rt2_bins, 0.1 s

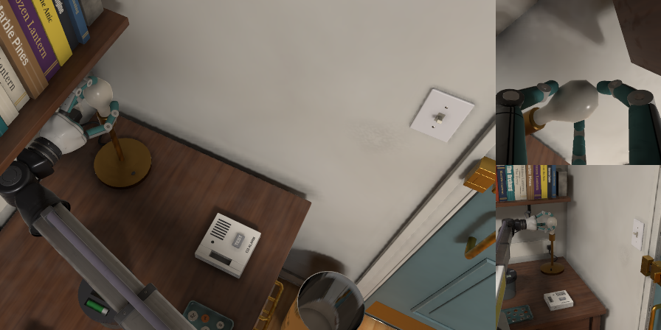R 534 820 316, 100 -3 0, -3 -87 50, 64, tips 0 -40 145, 33 19 146, -36 23 146. Camera 84 285 1161, 46 18 -87, 44 -90 4

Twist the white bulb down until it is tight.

0 128 128 129 128 127 153 110 128 126 128 128 128 128 128 128 128
